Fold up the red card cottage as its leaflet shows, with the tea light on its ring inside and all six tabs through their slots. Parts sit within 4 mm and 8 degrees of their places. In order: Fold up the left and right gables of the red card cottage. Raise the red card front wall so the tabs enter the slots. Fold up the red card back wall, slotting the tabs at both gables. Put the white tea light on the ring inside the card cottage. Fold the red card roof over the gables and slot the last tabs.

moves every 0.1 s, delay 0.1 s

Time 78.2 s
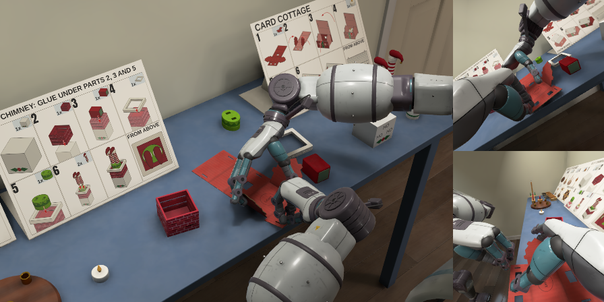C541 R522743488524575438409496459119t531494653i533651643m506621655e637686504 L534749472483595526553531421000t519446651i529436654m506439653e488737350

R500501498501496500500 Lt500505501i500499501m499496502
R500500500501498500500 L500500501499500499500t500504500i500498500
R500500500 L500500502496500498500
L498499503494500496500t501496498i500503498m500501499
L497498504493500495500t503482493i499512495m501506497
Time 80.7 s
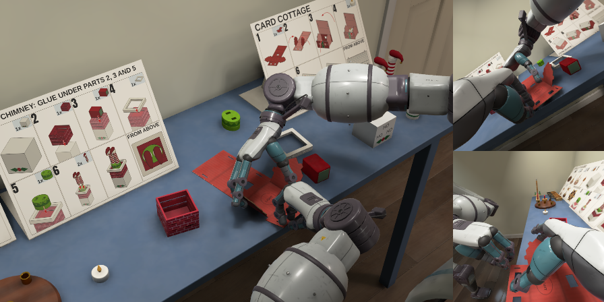C541 R522743487527576441411496454119t531494653i533651643m506621655e635686503 L535750471478592532551539423000t521453653i530435655m505435654e489738347

Lt501491497i499507497m501504499
L500501500t503479491i499516493m501508496
Lt503475489i499518492m501509496
Lt503483494i499513495m500504498
R499498501t490504500i497478511m500497500 L501499499501500500500t502489495i498509496m500501499
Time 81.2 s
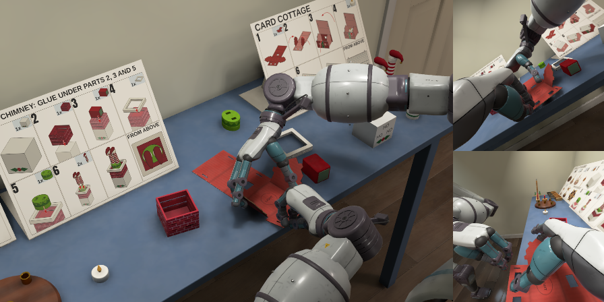C541 R522743487527576441411496454119t531494653i533651643m506621655e635686504 L535750471477591535550542424000t521447652i532437654m506439653e489739345

R497495502t490508500i497474512m500493500 L502498497501500501500t500504499i498496500m500490501
R494490504t492510500i497475509m500490500e494492501 L505495493502499502500t500520501i499481501m499478503
R491484507t498511500i499485503m500489500e490489501 L509492489504499503500t500525501i500479501m499475503
R489479509t500511500i500491500m500489500e488489500 L511491486506499504500i499479501m500483501
R489479510501499501500t500510500i500492500m500489500e488489500 L511492486508498506500t500510501i499489500m501493499
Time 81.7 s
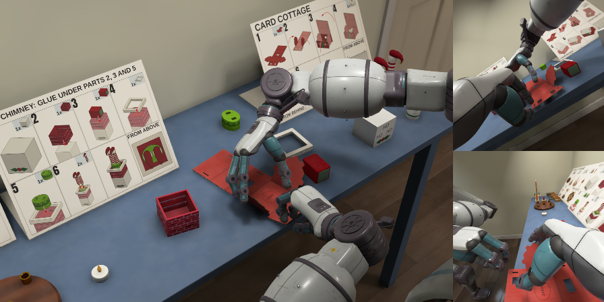C541 R519739489527576441411496454091t522505654i530622655m506611655e632683504 L538748468474589538550546426021t521463652i531422655m505420655e490740344

R494483510504497503500t500510500i500491500m500495500 L511494487509498507500i499496500
R499488511507495505500t500502500i500490500m500495500 L511495488510498507500t500500501
R504493512509493507500t500502500i500489500m500496500 L511494488510498508500
R507496512511491509500t500501500i500489500 L511495488510498508500t501498500i500501499e506506493
R508499510512491509500i500496500 L510495489511498508500e505505494
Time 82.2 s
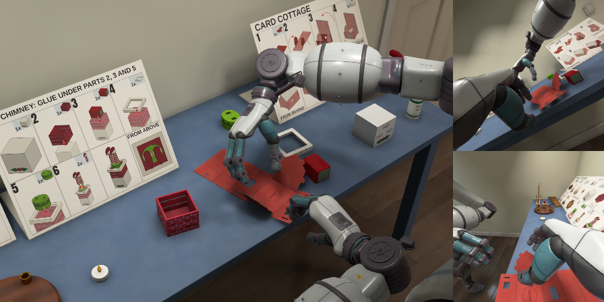C541 R517732496525583450415494447068t522515654i530607655m506600655e629678505 L543743461463577551545563437039t521472653i530412655m506413654e494744339

R508503508511492508500t500502500i500496500 L510496490510498508500e507506493
R508509505510493507500t500501500m500499500 L508497491508498506500e507505495
R508514501509493507500t500509499i500493499m500496499 L505498494506499505500
R507519498508494506500t500501500i500498500m500500499 L503500497503499503500
R505520497506495505500m500501500
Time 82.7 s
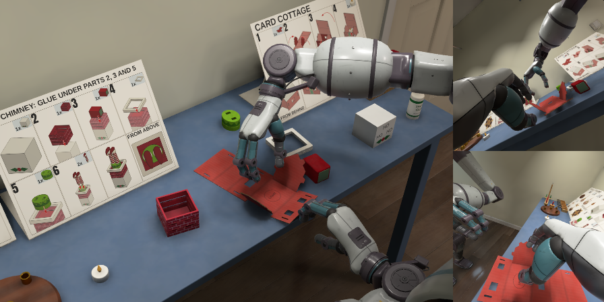C541 R521735500517594471425493434059t522518653i530599655m506597654e636676506 L547740457453563562538578450038t521471653i530413654m506413654e496746336

R503519498505496504500e506505500
R502520499504498503500e504505500
R502519499502498502500e502507499
R502519499501498501500e501508498 L500499500
R501516499502499501500
